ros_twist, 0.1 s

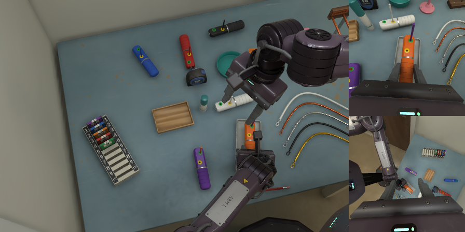R 460 -76 513, 5 31 -95, 99 -16 0, 60. L 406 -180 54, 32 -47 -82, -83 -56 0, 34. Base. Camera 361 283 1326, 23 -30 -93, -80 -60 0

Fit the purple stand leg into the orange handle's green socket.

right_twist: {linear: {x: 0.000, y: 0.000, z: 0.000}, angular: {x: 0.00, y: 0.00, z: 0.00}}
right_gripper: {position: 0.060}
left_twist: {linear: {x: 0.004, y: -0.001, z: -0.076}, angular: {x: 0.00, y: 0.00, z: 0.00}}
left_gripper: {position: 0.000}
cmd_vel: {linear: {x: 0.000, y: 0.000}, angular: {z: 0.00}}
